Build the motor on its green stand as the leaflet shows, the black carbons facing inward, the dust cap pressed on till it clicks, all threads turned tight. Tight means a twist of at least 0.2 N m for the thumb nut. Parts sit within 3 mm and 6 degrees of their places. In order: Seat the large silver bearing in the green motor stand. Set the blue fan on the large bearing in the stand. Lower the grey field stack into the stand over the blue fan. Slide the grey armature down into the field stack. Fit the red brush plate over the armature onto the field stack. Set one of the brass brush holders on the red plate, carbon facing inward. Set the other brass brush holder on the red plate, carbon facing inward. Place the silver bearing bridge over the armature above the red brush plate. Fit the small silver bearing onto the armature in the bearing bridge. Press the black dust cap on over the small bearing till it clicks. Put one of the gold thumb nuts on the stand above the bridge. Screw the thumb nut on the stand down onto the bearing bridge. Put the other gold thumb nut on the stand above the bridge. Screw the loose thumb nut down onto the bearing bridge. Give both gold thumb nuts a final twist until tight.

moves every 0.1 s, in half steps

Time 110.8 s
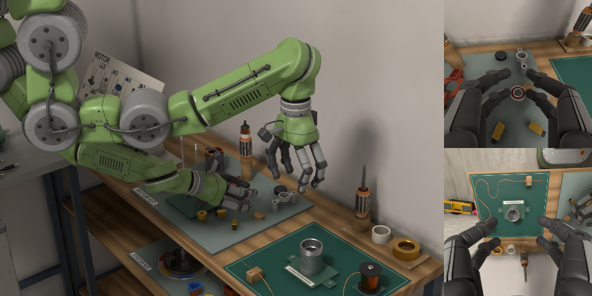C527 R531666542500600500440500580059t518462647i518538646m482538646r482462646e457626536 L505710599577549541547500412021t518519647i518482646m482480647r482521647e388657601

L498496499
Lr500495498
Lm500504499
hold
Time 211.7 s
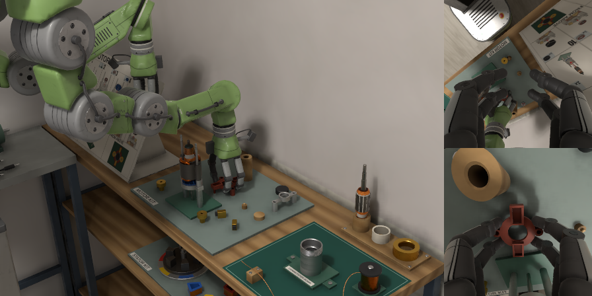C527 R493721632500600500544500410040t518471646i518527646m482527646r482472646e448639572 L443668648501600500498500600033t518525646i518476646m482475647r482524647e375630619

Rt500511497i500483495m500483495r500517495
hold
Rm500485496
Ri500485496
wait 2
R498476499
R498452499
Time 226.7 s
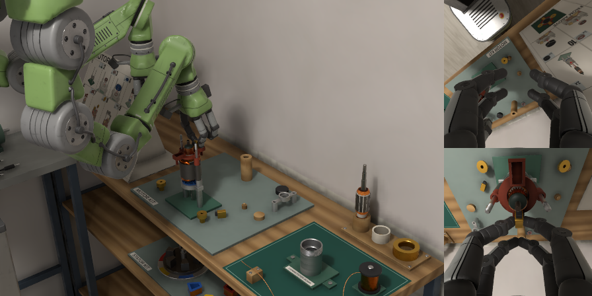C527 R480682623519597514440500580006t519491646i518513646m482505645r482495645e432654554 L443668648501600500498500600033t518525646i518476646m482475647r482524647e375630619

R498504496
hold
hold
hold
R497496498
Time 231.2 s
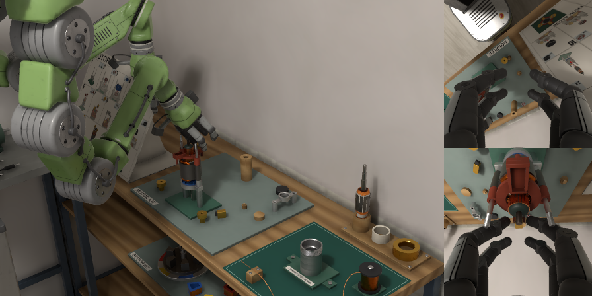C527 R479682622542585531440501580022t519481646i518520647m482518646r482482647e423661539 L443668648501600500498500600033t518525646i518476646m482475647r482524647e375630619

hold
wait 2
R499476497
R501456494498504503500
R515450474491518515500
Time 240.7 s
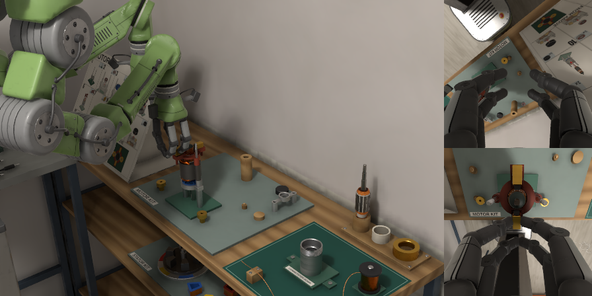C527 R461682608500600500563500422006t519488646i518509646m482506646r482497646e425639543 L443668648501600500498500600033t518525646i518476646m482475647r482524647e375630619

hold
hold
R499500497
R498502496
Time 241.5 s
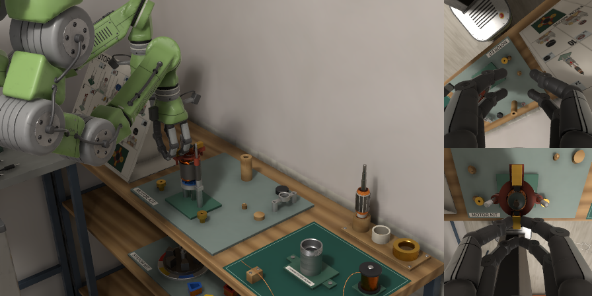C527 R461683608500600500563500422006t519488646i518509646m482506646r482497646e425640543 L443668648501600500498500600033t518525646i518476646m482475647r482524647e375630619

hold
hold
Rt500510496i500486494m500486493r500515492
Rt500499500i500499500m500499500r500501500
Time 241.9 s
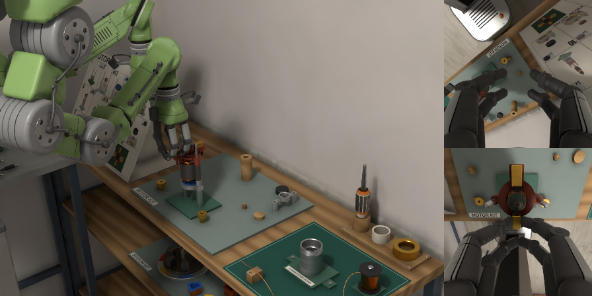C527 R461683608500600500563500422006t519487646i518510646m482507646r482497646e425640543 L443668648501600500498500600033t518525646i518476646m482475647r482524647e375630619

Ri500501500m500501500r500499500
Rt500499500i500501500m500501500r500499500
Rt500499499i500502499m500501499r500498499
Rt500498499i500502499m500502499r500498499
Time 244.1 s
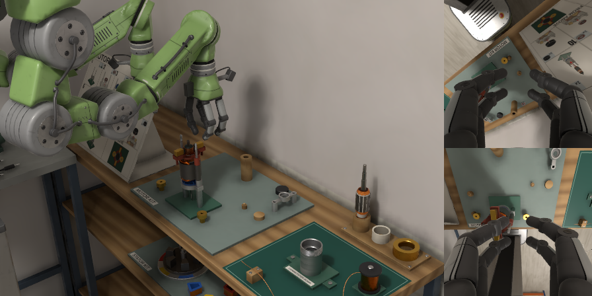C527 R486669608499600500562500421024t519480647i518520646m482520646r482480647e436630552 L443668648501600500498500600033t518525646i518476646m482475647r482524647e375630619

R615516498501502498500e566492534
R612528499e565490532
R607540501e565494527
R604552501
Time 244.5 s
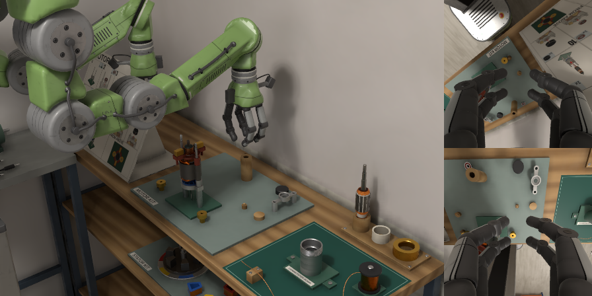C527 R509676608499600499561500421024t519480647i518520646m482520646r482480647e450628559 L443668648501600500498500600033t518525646i518476646m482475647r482524647e375630619

R602560500502502497500
R597564502
R579580500
R558594500
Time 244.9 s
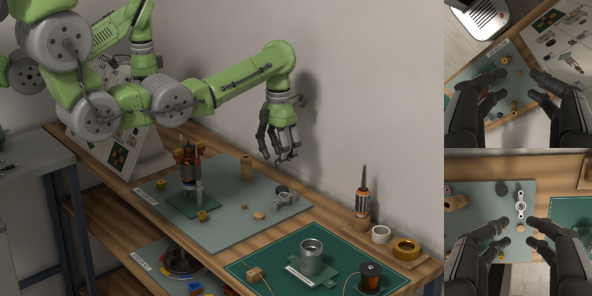C527 R528691608499600499561500421024t519480647i518520646m482520646r482480647e464629564 L443668648501600500498500600033t518525646i518476646m482475647r482524647e375630619

R531602500
R511600502
R499582502
R497558501
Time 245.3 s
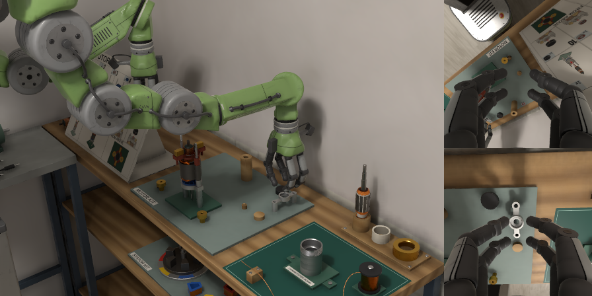C527 R531709609499600500561500421024t519480647i518520646m482520646r482480647e468634566 L443668648501600500498500600033t518525646i518476646m482475647r482524647e375630619

R495532501
hold
hold
R498498499
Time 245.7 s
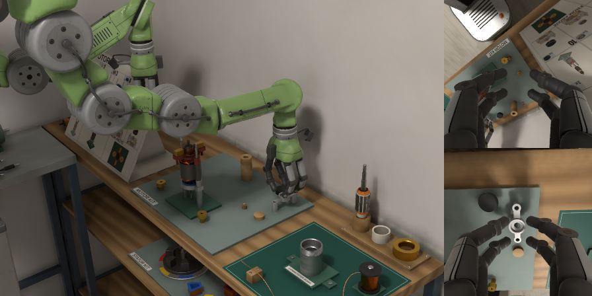C527 R530712609500600500561500420024t519480647i518520646m482521646r482480647e467636566 L443668648501600500498500600033t518525646i518476646m482475647r482524647e375630619

R498502499
R497514501500502500500
R496526500
R496530500
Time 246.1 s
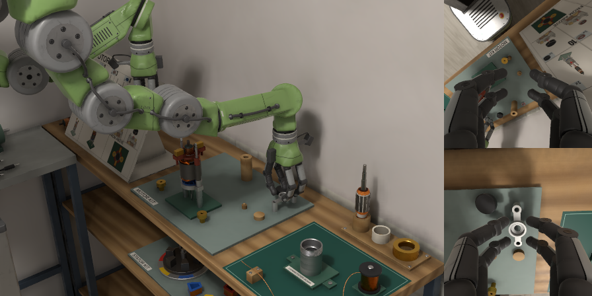C527 R530716609500600500560500420024t519480647i518520646m482521646r482480647e468636566 L443668648501600500498500600033t518525646i518476646m482475647r482524647e375630619

R496526500
R498514499
hold
hold
Rt500503500i500498500m500497500r500504500
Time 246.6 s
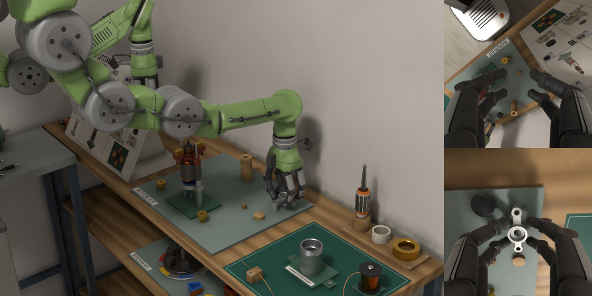C527 R530719609500600500560500420024t519480647i518520646m482521646r482480647e468637566 L443668648501600500498500600033t518525646i518476646m482475647r482524647e375630619

Rt500506500i500495500m500495500r500506500
hold
Rt500506500i500495500m500495500r500506500
Rt500506500i500495500m500495500r500506500
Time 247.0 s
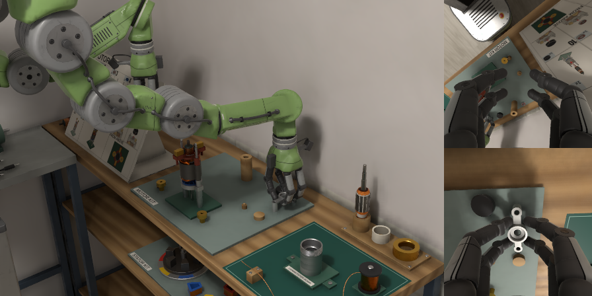C527 R530719609500600500560500420014t519486647i518516646m482516647r482486647e468637566 L443668648501600500498500600033t518525646i518476646m482475647r482524647e375630619

Rt500506500i500495500m500495500r500506500
Rt500501500i500495500m500498500r500506500
Rt500505497i500493497m500493497r500508496
Rt500510494i500486493m500485493r500515492
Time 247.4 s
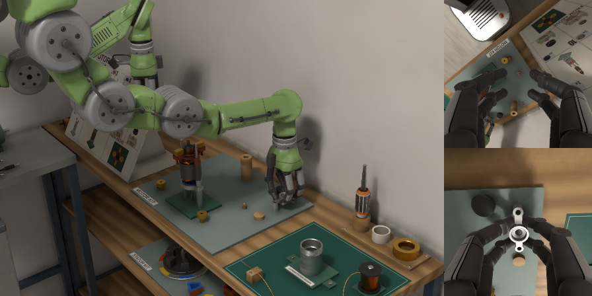C527 R530718609500600500560500420009t519488647i518513647m482514647r482489648e468637566 L443668648501600500498500600033t518525646i518476646m482475647r482524647e375630619

Rt500515493i500481490m500479490r500520489
Rm500480491
hold
hold
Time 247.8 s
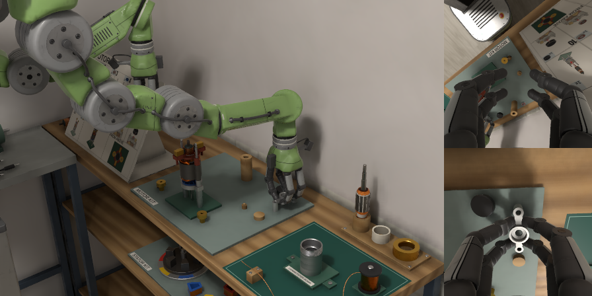C527 R530719609500600500560500420006t519490646i518513646m482513646r482490646e468637566 L443668648501600500498500600033t518525646i518476646m482475647r482524647e375630619

R497478498
R498452499
R498422499
R493400500500502500500
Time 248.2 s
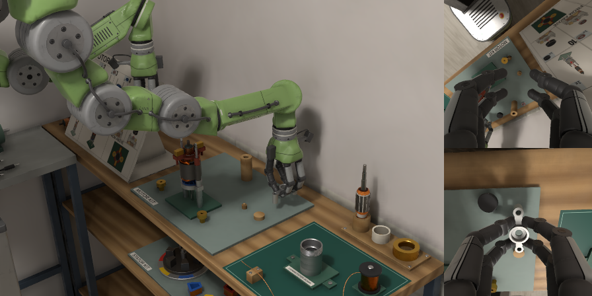C527 R530710609500600500560500420006t519490646i518513646m482513646r482490646e467636565 L443668648500600500498500600033t518525646i518476646m482475647r482524647e375630619

R478390501500514500500
R457390505499530502500
R429408506499552502500
R406428509499568502500
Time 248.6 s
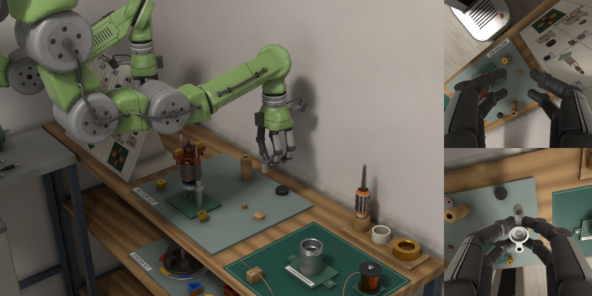C527 R522689610501600501542500409006t519490646i518513646m482513646r482490646e460633563 L443668648500600500498500600033t518525646i518476646m482475647r482524647e375630619

R393442511499576502500
R392444513499580502500
R392448513499580502500
R393448511498580503500e447488487 Le502502501
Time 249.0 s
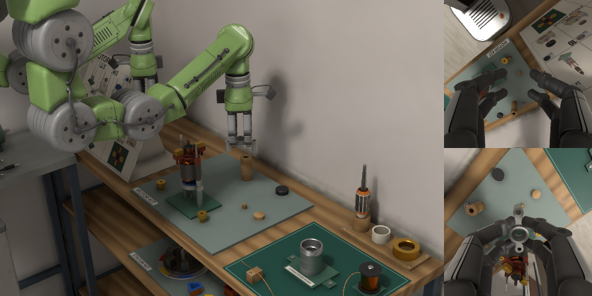C527 R501677612502600501488501401006t519490646i518513646m482513646r482490646e447635560 L443668648500600500498500600033t518525646i518476646m482475647r482524647e375630619

R393448511500580504500
R393448511501580503500
R396456510499578502500
R406466509499570502500
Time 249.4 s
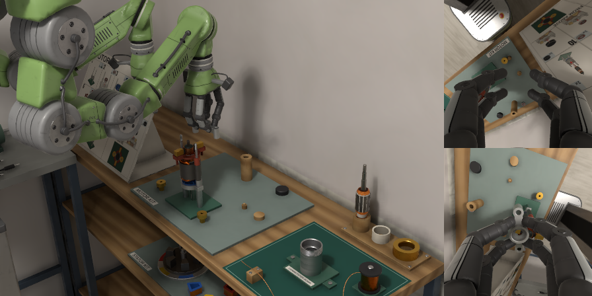C527 R479666615502600501437502422006t519490646i518513646m482513646r482490646e436632556 L443668648500600500498500600033t518525646i518476646m482475647r482524647e375630619

R433498507498550503500
R464526502498526503500
R488528500499510502500
hold
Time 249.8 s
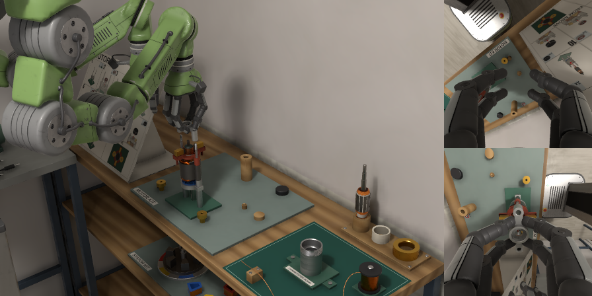C527 R470669616501600500420500439006t519490646i518513646m482513646r482490646e433634554 L443668648501600500498500600033t518525646i518476646m482475647r482524647e375630619

R498500499
hold
hold
hold
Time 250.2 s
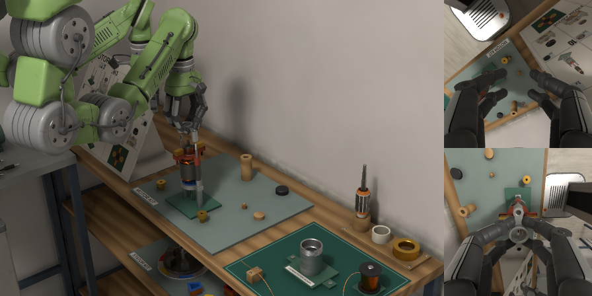C527 R470669616501600500420500440006t519490646i518513646m482513646r482490646e432634554 L443668648501600500498500600033t518525646i518476646m482475647r482524647e375630619

R500506500
R501512503
R500514500
R498512499
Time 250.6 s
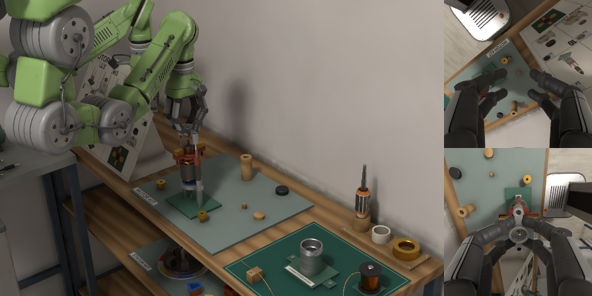C527 R470671616501600500420500440006t519490646i518513646m482513646r482490646e433636555 L443668648501600500498500600033t518525646i518476646m482475647r482524647e375630619

R497516498
R497522498
R498530499
R500536500502500501500
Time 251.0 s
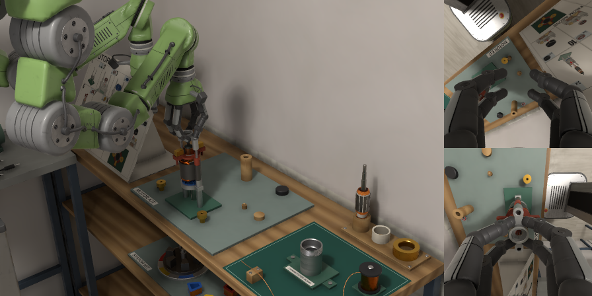C527 R470676616501600500420500439006t519490646i518513646m482513646r482490646e432640554 L443668648501600500498500600033t518525646i518476646m482475647r482524647e375630619

R500532500
R498522499
R498510499
hold
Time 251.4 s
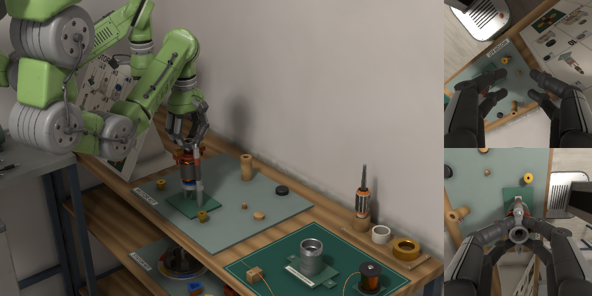C527 R470681616500600500420500439006t519490646i518513646m482513646r482490646e432643554 L443668648501600500498500600033t518525646i518476646m482475647r482524647e375630619

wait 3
Rt500509496i500486494m500485494r500514494
Rt500503499i500495498m500495498r500505498
Rt500499500i500501500m500501500r500499500
Rt500499500i500501500m500501500r500499500
Rt500498500i500502500m500502500r500498500
Rt500498500i500502500m500502500r500498500
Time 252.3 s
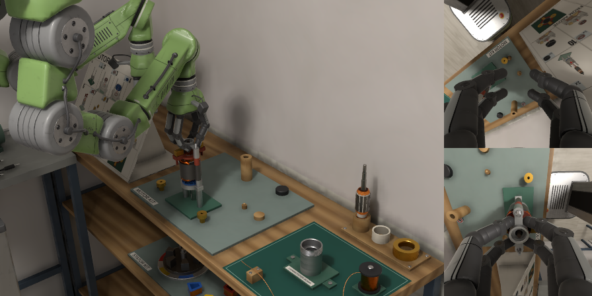C527 R470681616500600500420500439011t519488647i518515646m482515646r482488647e432644554 L443668648501600500498500600033t518525646i518476646m482475647r482524647e375630619

R498500499t500493500i500506500m500506500r500493500
Rt500493500i500506500m500506500r500493500
Ri500504500m500504500
Ri500501500m500501500
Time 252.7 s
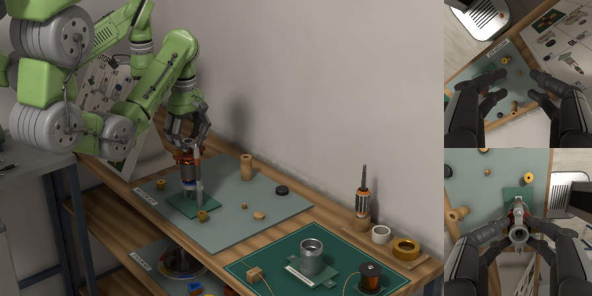C527 R470681616500600500420500439024t519480647i518520646m482520646r482481647e432644554 L443668648501600500498500600033t518525646i518476646m482475647r482524647e375630619

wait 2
R498496499
R498484499
R498472499
R498464499
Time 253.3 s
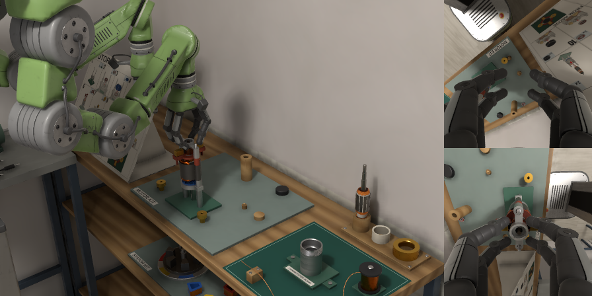C527 R470678616500600500420500439024t519480647i518520646m482520646r482480647e432642554 L443668648501600500498500600033t518525646i518476646m482475647r482524647e375630619

R497464498
R497478498
R499492497
Re498480499
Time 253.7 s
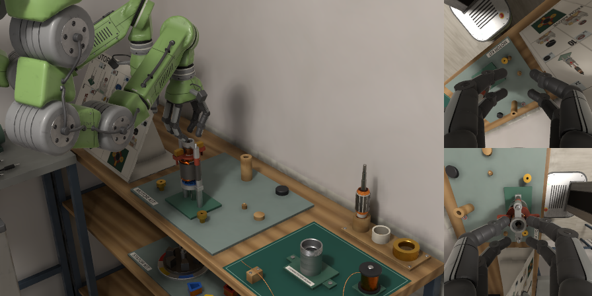C527 R470674616500600500420500439024t519480647i518520646m482520646r482480647e433638554 L443668648501600500498500600033t518525646i518476646m482475647r482524647e375630619

Re499482497 Le502502501
R498498499
hold
hold
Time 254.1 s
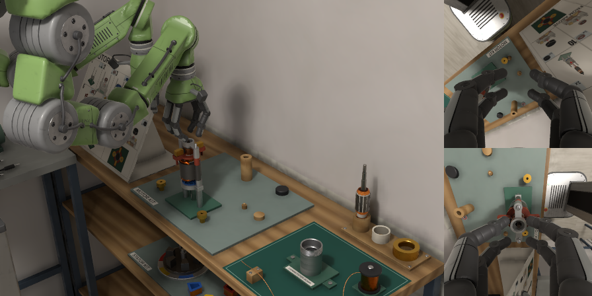C527 R470674616500600500420500439024t519480647i518520646m482520646r482480647e432636554 L443668648501600500498500600033t518525646i518476646m482475647r482524647e375630619

Rt499499500r500499500
Rt499492503i500508503m500508503r500492502
Rt500475505i500525505m500525505r500475504
Rt500459503i500543503m500543503r500457503
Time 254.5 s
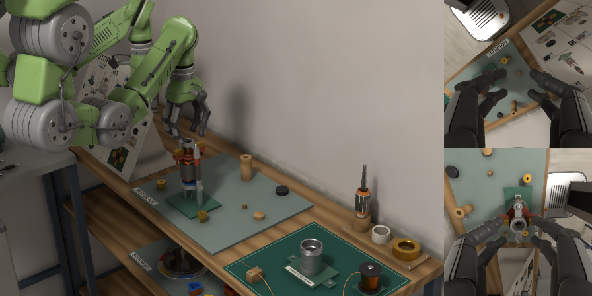C527 R470673616500600500420500439054t518465651i518534651m482534651r482466650e432636554 L443668648501600500498500600033t518525646i518476646m482475647r482524647e375630619

Rt500459498i500545498m500545498r500454498
Rt500469495i500532495m500532495
hold
hold
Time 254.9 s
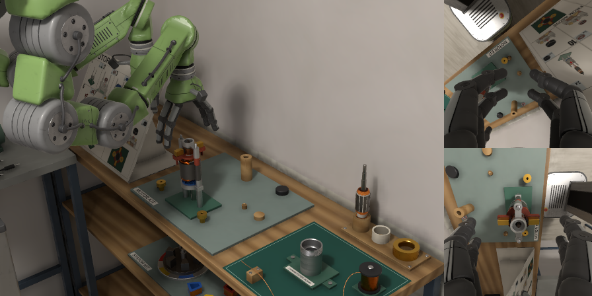C527 R470673616500600500420500439126t518427647i518573647m482573647r482428648e432636554 L443668648501600500498500600033t518525646i518476646m482475647r482524647e375630619

Rr500498499
hold
R502498501t500506500i500498500m500498500r500502500 L501498498
R511496513500510500500t500512500i500492500m500492500r500508500 L517494503
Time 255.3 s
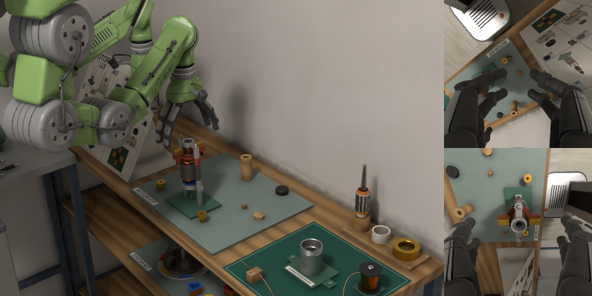C527 R471673616500600500420500440126t518429647i518572647m482572647r482428647e432636554 L443668648501600500498500600033t518525646i518476646m482475647r482524647e376630619

R523494528502520501500t500512500i500488500m500489500r500511500 L540488507
R533494538503526502500t500509499i500489499m500490499r500510499 L570480516
R539494544503528502500t500506499i500489499m500490499r500510499 L592476522
R540492547503530502500t500505500i500489500m500489500r500510500 L606470526
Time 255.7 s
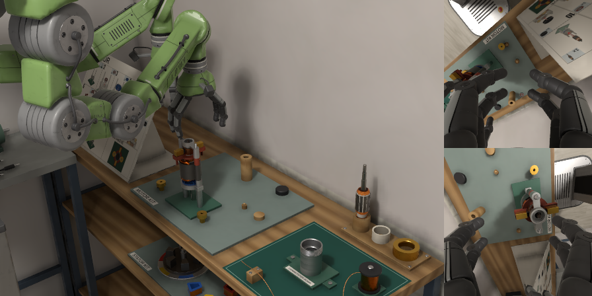C527 R478672625499600502410500456100t518442646i518557646m482558647r482442647e438635562 L459664652500600500498500600033t518525646i518476646m482475647r482524647e388627624

R539492544504530500500t500505500i500487500m500488500r500511500 L608466529e600454536
R537494543506532501500t500505500i500487499m500488500r500512500 L598458542e595446540
R534498544506532501500t500507500i500488495m500488497r500511498e521506524 L582454558e585446546
R534502544504530500500t500508500i500487488m500488491r500511492e529480533 L543452581
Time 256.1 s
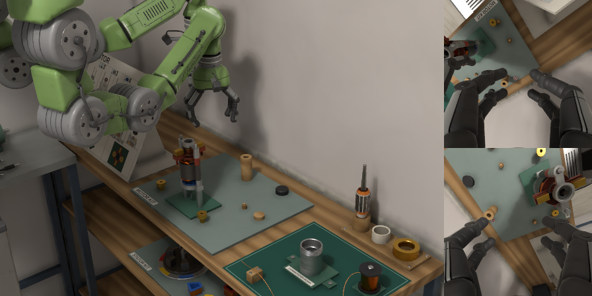C527 R486672635498600505403500478077t518449647i518542644m482543645r482455646e445635570 L478656662499600499498501600033t518525646i518476646m482475647r482524647e408616632

R536504545505530499500t500508500i500487486m500487486r500512487e529478533 L502452599
R536512545505530499500t500508497i500489489m500489487r500512486 L463460606
R534518544505530499500t500509493i500490495m500490492r500511491 L441466602
R534518544505528499500t500509489i500492498m500490497r500511496 L437468595
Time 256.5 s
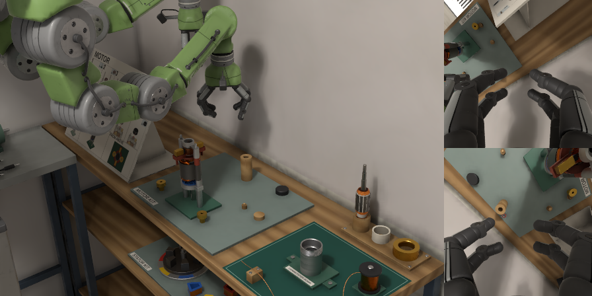C527 R494675645500600508400500499051t518460642i518527631m482529631r482470631e451632577 L471648684501600499498501600033t518525646i518476646m482475647r482524647e409608642

R534522541505528499500t500512487m500497499 L441472584
R533528538505528499500t500511490m500495499 L454478566
R534530537505526499500t500509495 L468482546
R534532537505526499500t500506499 L482492522
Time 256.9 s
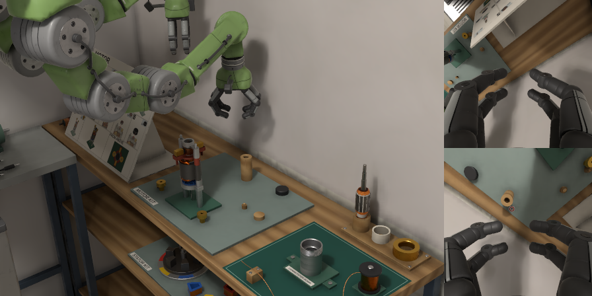C527 R502681654501599510402499519034t518473631i518523631m482524630r482477631e455631584 L462644697501600499498501600033t518525646i518476646m482475647r482524647e405604649

R532532536505526499500t500505500m500499500 L492494505
R531538537505526496500
R531542535505526496500
R521548524504518498500
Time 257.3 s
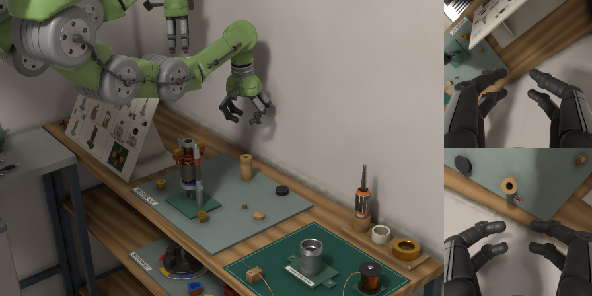C527 R508689662505599512407500537030t518477631i518523631m482523630r482477631e460627590 L462644697501600500498500600033t518525646i518476646m482475647r482524647e405604649

R509546512503510499500
R501532503
hold
hold
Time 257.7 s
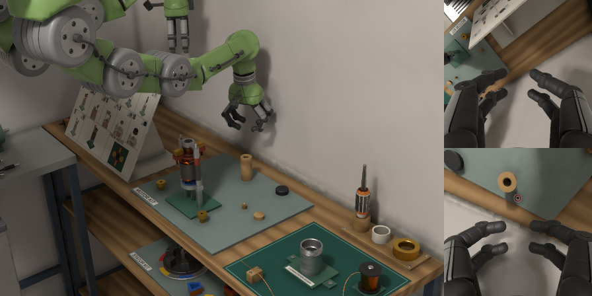C527 R509695663505599512408500539030t518477631i518523631m482523630r482477631e461625592 L462644697501600500498500600033t518525646i518476646m482475647r482524647e405604649

R499498495
hold
hold
R500498496 L500498496
hold
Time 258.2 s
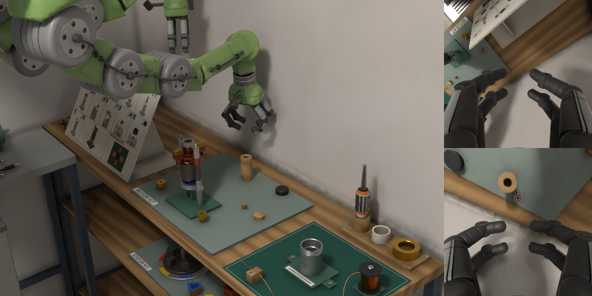C527 R509695663505599512408500539030t518477631i518523631m482523630r482477631e461625592 L462644697501600500498500600033t518525646i518476646m482475647r482524647e405604649

hold
hold
R499502495 L498502496
R499512495e502514501 L498512496e503514502
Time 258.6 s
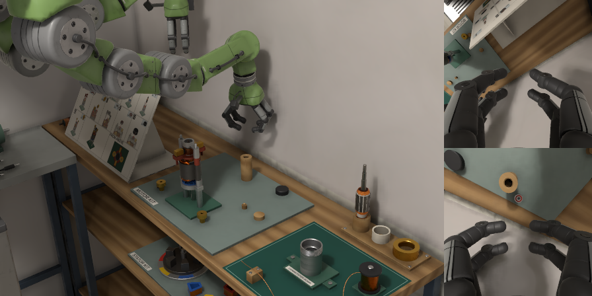C527 R509695662505599513408500539030t518477631i518523631m482523630r482477631e461625592 L462644697501600500498500600033t518525646i518476646m482475647r482524647e405604649

R498528496e502532501 L498528496e503530502
R498544496e502544501 L499544497e505544503
R499552497e503544502 L500554500e505552503
R499558497e503544502 L498558499e503556502
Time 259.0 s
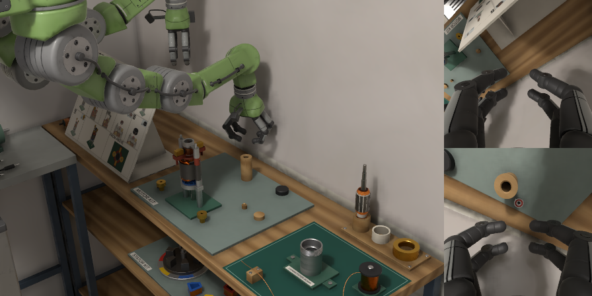C527 R510705662505599512408500539030t518477631i518523631m482523630r482477631e461634591 L462655697500600500498500600033t518525646i518476646m482475647r482524647e405612649

R499556497e503544502 L498554496e503556502
R498546496e502544501 L498546496e503550502
R498542496e502542501 L498544496e503546502
R498542496e502540501 L498542496e503544502
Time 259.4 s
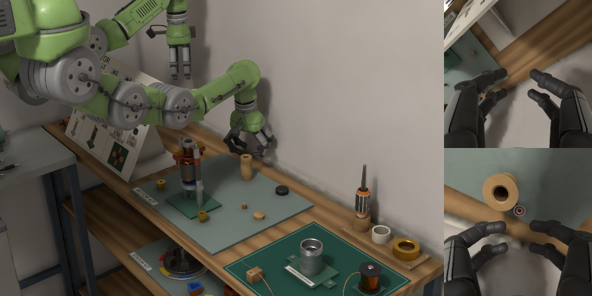C527 R510716662505599513408500539030t518477631i518523631m482523630r482477631e461644592 L462665697501600500498500600033t518525646i518476646m482475647r482524647e405623649

R498538496e502538501 L499538497e505542503
R498528496e502536501 L499528497e505534503
L499514497
hold
